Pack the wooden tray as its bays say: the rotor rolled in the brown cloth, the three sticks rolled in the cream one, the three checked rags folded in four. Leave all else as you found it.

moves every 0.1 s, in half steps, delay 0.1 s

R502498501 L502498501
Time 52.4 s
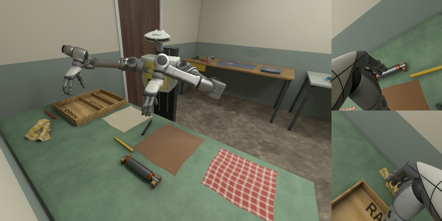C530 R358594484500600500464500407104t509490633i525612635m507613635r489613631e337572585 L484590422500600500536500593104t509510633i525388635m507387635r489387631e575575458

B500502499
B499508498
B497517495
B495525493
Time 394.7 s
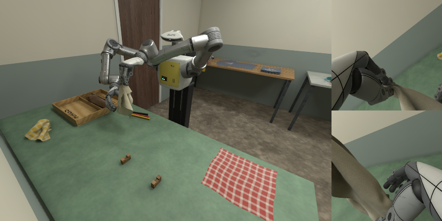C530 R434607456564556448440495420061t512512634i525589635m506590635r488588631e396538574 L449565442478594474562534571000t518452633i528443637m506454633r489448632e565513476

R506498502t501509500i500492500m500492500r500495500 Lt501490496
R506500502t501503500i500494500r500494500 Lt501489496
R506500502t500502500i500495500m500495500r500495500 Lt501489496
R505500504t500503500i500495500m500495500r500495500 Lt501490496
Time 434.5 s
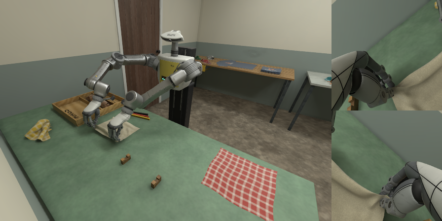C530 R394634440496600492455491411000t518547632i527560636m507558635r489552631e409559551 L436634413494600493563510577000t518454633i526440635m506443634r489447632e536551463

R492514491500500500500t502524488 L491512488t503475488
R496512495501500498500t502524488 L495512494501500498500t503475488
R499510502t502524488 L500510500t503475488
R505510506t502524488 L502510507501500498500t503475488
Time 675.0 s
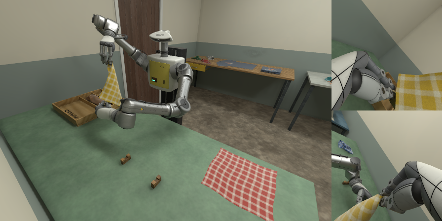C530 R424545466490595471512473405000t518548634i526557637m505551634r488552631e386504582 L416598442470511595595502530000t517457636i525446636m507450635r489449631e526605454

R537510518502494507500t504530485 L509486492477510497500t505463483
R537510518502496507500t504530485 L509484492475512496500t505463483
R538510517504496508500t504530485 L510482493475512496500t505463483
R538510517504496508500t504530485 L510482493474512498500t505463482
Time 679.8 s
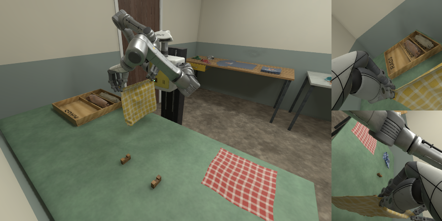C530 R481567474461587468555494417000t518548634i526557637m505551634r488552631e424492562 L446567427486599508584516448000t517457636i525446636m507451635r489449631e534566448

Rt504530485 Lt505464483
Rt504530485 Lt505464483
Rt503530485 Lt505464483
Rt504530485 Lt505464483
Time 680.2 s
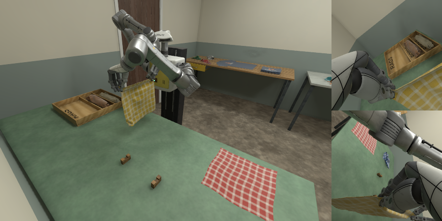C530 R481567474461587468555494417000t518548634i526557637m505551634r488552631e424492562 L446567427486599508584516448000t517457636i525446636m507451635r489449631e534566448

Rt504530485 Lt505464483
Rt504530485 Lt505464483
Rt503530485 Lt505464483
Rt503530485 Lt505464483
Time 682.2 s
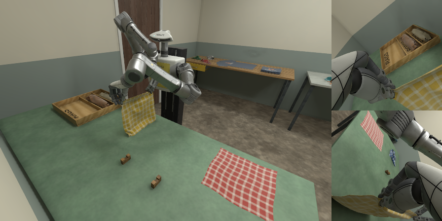C530 R478589476461587468555494417000t518548634i526557637m505550634r488552631e428495556 L443587429486599508584516448000t517457636i525446636m507451635r489449631e537579448

R474530528t503530485e486506499 L469530524t505464483
R474528528t504530485e484506501 L467528523t505464483
R472528529t503530485e480508500 L469528524t505464483
R471528531t503530485 L469526524t505464483
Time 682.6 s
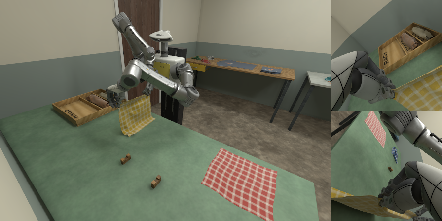C530 R472596481461587468555494417000t518548634i526557637m505551634r488552631e425496556 L437594434486599508584516448000t517457636i525446636m507451635r489449631e535583448

R470528530t503530485 L467526523t505464483
R471530528t503530485 L467528523t505464483
R474528528t503530485 L468528526t505464483
R474528528t503530485 L469528524t505464483
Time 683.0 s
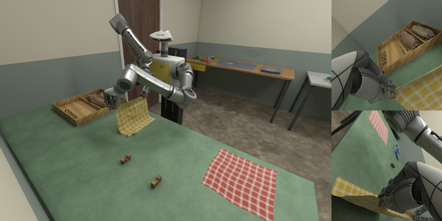C530 R466602485461587468555494417000t518548634i526557637m505551634r488552631e419498556 L431600438486599509584516448000t517457636i525446636m507451635r489449631e531587449

R472528529t503530485 L469528524t505464483
R472528529t503530485 L469528524t505464483
R472528529t503530485 L469526524t505464483
R472528529t504530485 L469526524t505464483
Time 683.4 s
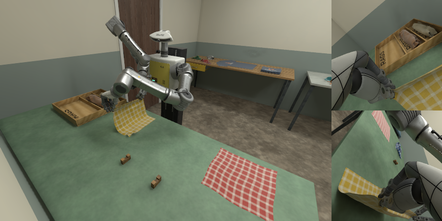C530 R460608490462587468555494417000t518548634i526557637m505551634r488552631e413502555 L425606443486599508584516448000t517457636i525446636m507451635r489449631e528591450

R472528529t504530485e471520498 L469526524t505464483
R471528531t503530485e471520498 L469528524t505464483
R470528530t503530485e467522500 L467528523t505464483
R477520523t503530485e474520500 L474520518t505464483
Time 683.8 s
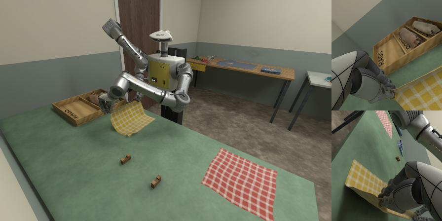C530 R453614495461587468555494417000t518548634i526557637m505551634r488552631e407506555 L418612448486599509584516448000t517457636i525446636m507451635r489449631e524594451

R491510515t504530485e487510500 L485508509t505464483
Rt504530485 Lt505464483
Rt503530485 Lt505464483
Rt503530485 Lt505464483
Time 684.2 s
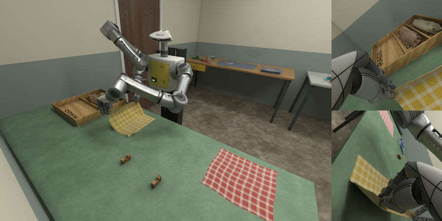C530 R450617497461587468555494417000t518548634i526557637m505551634r488552631e403508555 L415615450486599508584516448000t517457636i525446636m507451635r489449631e522596452

Rt503530485 Lt505464483
Rt503530485 Lt505464483
Rt503530485 L499498502t505464483
Rt503530485 Lt505464483
Rt503530485 Lt505464483
Rt503530485 Lt505464483
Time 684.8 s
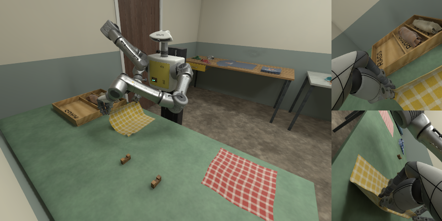C530 R450617497461586468555494417000t518548634i526557637m505551634r488552631e404508555 L415615450486599508584516448000t517457636i525446636m507451635r489449631e522596452

Rt503530485 Lt505464483
Rt503530485 Lt505464483
Rt503530485 Lt505464483
Rt503530485 Lt505464483
Rt503530485 Lt505464483
Rt503530485 Lt505464483
Rt503530485 Lt505464483
Rt503530485 Lt505464483
Rt503530485 Lt505464483
Rt503530485 Lt505464483
Rt503530485 Lt505464483
Rt503530485 Lt505464483
Rt503530485 Lt505464483
Rt503530485 Lt505464483
R504510505t503530485 L502510497t505464483
R508524503t503530485 L509524495t505464483
R513524500t503530485 L515526491t505464483
R516514495t503530485 L517514488t505464483
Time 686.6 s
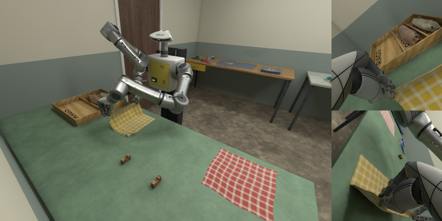C530 R451620497461587468555494417000t518548634i526557637m505551634r488552631e404510553 L417619449486599508584516448000t517457636i525446636m507451635r489449631e523597452

R522502494503500500500t503530485 L522500484502500504500t505464483
R527492491504500501500t503530485 L527492481t505464483
R530488488505500504500t503530485 L529488479502500504500t505464483
R532488484505500504500t503530485 L530488478504498505500t505464483
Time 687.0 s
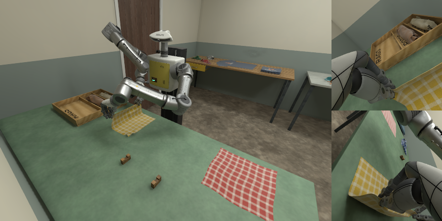C530 R455620494460587470555496417000t518548634i526557637m505551634r488552631e408511549 L422619446485598510584518448000t517457636i525446636m507451635r489449631e527599452

R532492484506500502500t503530485 L530492478504498505500t505464483
R531496486506500502500t503529485 L530496478502500507500t505464483
R528502486506500502500t503529485 L529500479502500507500t505464483e522502497
R530508488506500502500t503529485 L527506481502500507500t505464483
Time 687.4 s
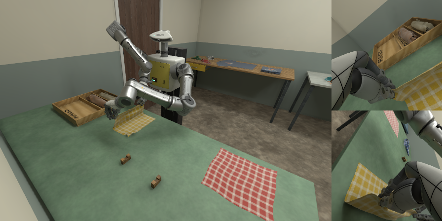C530 R461619490458586473555501416000t518548634i526557637m505551634r488552631e416508546 L428618441480597512583523449000t517457636i525446636m507451634r489449631e533600451

R530512488506500502500t503529485 L527514481504500505500t505464483
R529514489506498502500t503529485e536508480 L526516480504500505500t505464483
R527516488508498503500t503529485 L525518481504500508500t505464483
R527516488508500503500t503529485 L523518483504498508500t505464483
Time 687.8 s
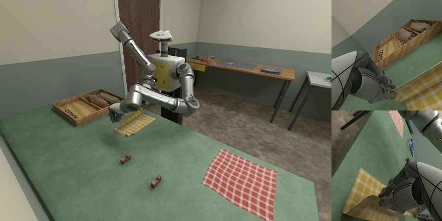C530 R467622486455586476555506417000t518548634i526557637m505551634r488552631e424509542 L434621437477596515582528449000t517457636i525446636m507451634r489449631e539602452

R526518490508500503500t503529485 L523520483502498507500t505464483
R525520491508500503500t503529485 L522520484502500507500t505464483
R525524491508500503500t503529485 L522524484504500505500t505464483
R525524491508500503500t503529485 L519524485504500505500t505464483
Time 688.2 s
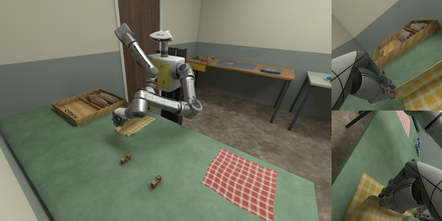C530 R472627483452586481555512417000t518548634i526558637m505551634r488552631e432512538 L439626434472594517580533450000t517457636i525446636m507451634r489449631e544606453

R522524491508500503500t503529485 L518526486502498507500t505464483
R522524491508500503500t503529485e511534476 L517526488504498508500t505464483
R522526494508500503500t503529485e495546471 L517528488504500508500t505464483
R518528496508500503500t503529485e494546472 L513530490504500508500t505464483
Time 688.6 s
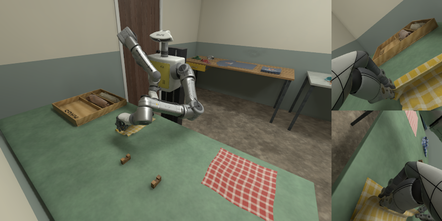C530 R476632480449585486554518418000t518548634i526558637m505551634r488552631e437517533 L443632431468593520579538452000t517457636i525446636m507451634r489449631e547610454

R511520499506500502500t503529485 L508522493t505464483
R508508503t503529485 L502508497t505464483
Rt503529485 L500498500500500503500t505464483
Rt503529485 Lt505464483
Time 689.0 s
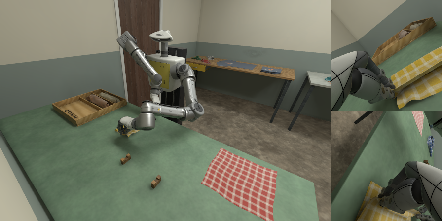C530 R478636478448584488554522419000t518549634i526558637m505551634r488552631e437523530 L445636430466591522578541452000t517457636i525446636m507451634r489449631e549613456

Rt503529485 Lt505464483
Rt503529485 Lt505464483
Rt503529485 Lt505464483
Rt503529485 Lt505464483
Rt503529485 Lt505464483
Rt503529485 Lt505464483
Rt503529485 Lt505464483
Rt503529485 Lt505464483
Rt503529485 Lt505464483
Rt503529485 Lt505464483
Rt503529485 Lt505464483
Rt503529485 Lt505464483
Rt503529485 Lt505464483
Rt503529485 Lt505464483
Rt503529485 Lt505464483
Rt503529485 Lt505464483
Rt503529485 Lt505464483
Rt503529485 Lt505464483
Rt503529485 Lt505464483
Rt503529485 Lt505464483
Rt503529485 Lt505464483
Rt503529485 Lt505464483
Rt503529485 Lt505464483
Rt503529485 Lt505464483
Rt503529485 Lt505464483
Rt503529485 Lt505464483
Rt503529485 Lt505464483
Rt503529485 Lt505464483
Rt503529485 Lt505464483
Rt503529485 Lt505464483
Rt503529485 Lt505464483
Rt503529485 Lt505464483
Rt503529485 Lt505464483
Rt503529485 Lt505464483
Rt503529485 Lt505464483
Rt503529485 Lt505464483
Rt503529485 Lt505464483
Rt503529485 Lt505464483
Rt503529485 Lt505464483
Rt503529485 Lt505464483
Rt503529485 Lt505464483
Rt503529485 Lt505464483
Rt503529485 Lt505464483
Rt503529485 Lt505464483
Rt503529485 Lt505464483
Rt503529485 Lt505464483
Rt503529485 Lt505464483
Rt503529485 Lt505464483
Rt503529485 Lt505464483
Rt503529485 Lt505464483
Rt503529485 Lt505464483
Rt503529485 Lt505464483
Rt503529485 Lt505464483
Rt503529485 Lt505464483
Rt503529485 Lt505464483
Rt503529485 Lt505464483
Rt503529485 Lt505464483
Rt503529485 Lt505464483
Rt503529485 Lt505464483
Rt503529485 Lt505464483
Rt503529485 Lt505464483
Rt503529485 Lt505464483
Rt503529485 Lt505464483
Rt503529485 Lt505464483
Rt503529485 Lt505464483
Rt503529485 Lt505464483
Rt503529485 Lt505464483
Rt503529485 Lt505464483
Rt503529485 Lt505464483
Rt503529485 Lt505464483
Rt503529485 Lt505464483
Rt503529485 Lt505464483
Rt503529485 Lt505464483
Rt503529485 Lt505464483
Rt503529485 Lt505464483
Rt503529485 Lt505464483
Rt503529485 Lt505464483
Rt503529485 Lt505464483
Rt503529485 Lt505464483
Rt503529485 Lt505464483
Rt503529485 Lt505464483
Rt503529485 Lt505464483
Rt503529485 Lt505464483
Rt503529485 Lt505464483
Rt503529485 Lt505464483
Rt503529485 Lt505464483
Rt503529485 Lt505464483
Rt503529485 Lt505464483
Rt503529485 Lt505464483
Rt503529485 Lt505464483
Rt503529485 Lt505464483
Rt503529485 Lt505464483
Rt503529485 Lt505464483
Rt503529485 Lt505464483
Rt503529485 Lt505464483
Rt503529485 Lt505464483
Rt503529485 Lt505464483
Rt503529485 Lt505464483
Rt503529485 Lt505464483
Rt503529485 Lt505464483
Rt503529485 Lt505464483
Rt503529485 Lt505464483
Rt503529485 Lt505464483
Rt503529485 Lt505464483
Rt503529485 Lt505464483
Rt503529485 Lt505464483
Rt503529485 Lt505464483
Rt503529485 Lt505464483
Rt503529485 Lt505464483
Rt503529485 Lt505464483
Rt503529485 Lt505464483
Rt503529485 Lt505464483
Rt503529485 Lt505464483
Rt503529485 Lt505464483
Rt503529485 Lt505464483
Rt503529485 Lt505464483
Rt503529485 Lt505464483
Rt503529485 Lt505464483
Rt503529485 Lt505464483
Rt503529485 Lt505464483
Rt503529485 Lt505464483
Rt503529485 Lt505464483
Rt503529485 Lt505464483
Rt503529485 Lt505464483
Rt503529485 Lt505464483
R502500507t503529485 L501498498t505464483
R504504505503500500500t503529485 L508502493502498504500t505464483
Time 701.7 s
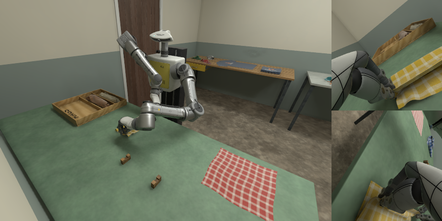C530 R478636479448584488554522419000t518549634i526558637m505551634r488552631e437523530 L445636430465591522577541452000t517457636i525446636m507451634r489449631e548613456

R504506505t503529485 L511506489504498508500t505464483
R504508505504500501500t503529485 L511508489504498508500t505464483
R506508505t503529485 L510508490504500508500t505464483
R506510505504500501500t503529485 L510510490502500507500t505464483
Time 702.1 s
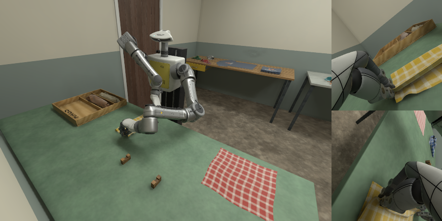C530 R478637478447584489554524419000t518549634i526558637m505551634r488552631e437524529 L447638428461589524576546454000t517457636i525446636m507451634r489449631e550615457

R505508506t503529485 L506508492502498507500t505464483
R504504508t503529485 L501502496t505464483
Rt503529485 L498498499t505464483
Rt503529485 Lt505464483
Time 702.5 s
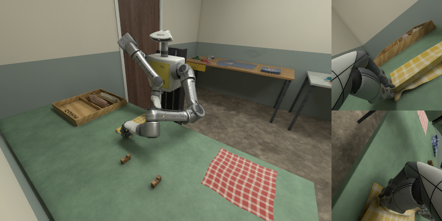C530 R479639478447584490554525419000t518549634i526558637m505551634r488552631e438526528 L449639427458587526574549455000t517457636i525446636m507451634r489449631e550617458

Rt503529485 L498496499t505464483
Rt503529485 Lt505464483
Rt503529485 Lt505464483
Rt503529485 Lt505464483
Rt503529485 Lt505464483
Rt503529485 Lt505464483
Rt503529485 Lt505464483
Rt503529485 Lt505464483
Rt503529485 Lt505464483
Rt503529485 Lt505464483
Rt503529485 Lt505464483
Rt503529485 Lt505464483
Rt503529485 Lt505464483
Rt503529485 Lt505464483
Rt503529485 Lt505464483
Rt503529485 Lt505464483
Rt503529485 Lt505464483
Rt503529485 Lt505464483
Rt503529485 Lt505464483
Rt503529485 Lt505464483
Rt503529485 Lt505464483
Rt503529485 Lt505464483
Rt503529485 Lt505464483
Rt503529485 Lt505464483
Rt503529485 Lt505464483
Rt503529485 Lt505464483
Rt503529485 Lt505464483
Rt503529485 Lt505464483
Rt503529485 Lt505464483
Rt503529485 Lt505464483
Rt503529485 Lt505464483
Rt503529485 Lt505464483
Rt503529485 Lt505464483
Rt503529485 Lt505464483
Rt503529485 Lt505464483
Rt503529485 Lt505464483
Rt503529485 Lt505464483
Rt503529485 Lt505464483
Rt503529485 Lt505464483
Rt503527487i494478491 Lt504466484i495519491m499506496r500499500
Rt501514493i497490496m501500499r500506500 Lt502480491i499506498m499498499r500494500
Rt498494499i498503498m501512502r500511500 Lt500499497i499494500m500488501r500489500
Rt498485501i498509499m501514501r500514500 Lt499510499i499488500m500486501r500485501
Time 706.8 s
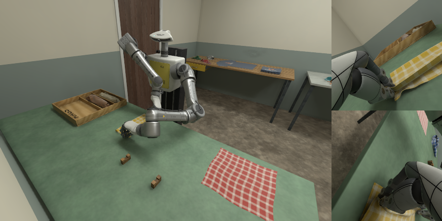C530 R479639478447584490554525419000t518549633i527559637m505552634r488555631e438526528 L449639427458587526574549455000t517456635i526444636m507449634r489445631e551617458

Rt497483501i499510498m501514501r500511500 Lt498512500i498492498m500486501r500489500
Ri500508499m501509500 Li500491499m499490501
Rt499497500i500502500m500504500 Lt499503500i500496500m499496500
Rm500501500 Li500499500
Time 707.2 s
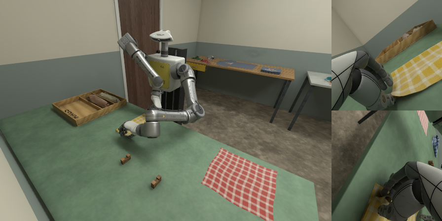C530 R479639479447584491554525420020t516532634i525569635m507568635r488568631e438526528 L448639427458587526574549455018t516467634i525433635m506432635r489432631e550617458

Rt500501500m500499500 Li500501500
Rt500501500
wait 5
R498498503
hold
hold
